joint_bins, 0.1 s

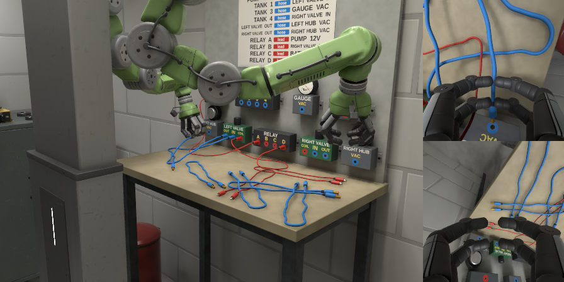R joints 49 -29 79 61 154 137 -38, 407 -416 180, 33 24 -91, -58 82 0, 13, tips 18 -15 130, 18 14 130, -18 15 130, -18 -14 130. L joints 24 19 32 41 55 -114 -77, 575 333 51, 10 -29 -95, 4 96 -29, 0, tips 18 8 131, 18 -8 131, -18 -10 130, -18 9 130. Torso joints 823. Base. Camera -514 -888 395, 68 70 -21, 72 -69 0

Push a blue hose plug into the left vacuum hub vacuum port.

128 128 128 128 128 128 128 27 128 128 128 128 128 128 128 128 128 128 128 128 127 131 126 126 127 129 127 0 128 128 128 128 128 128 128 128 128 128 128 128 128 128 128 128
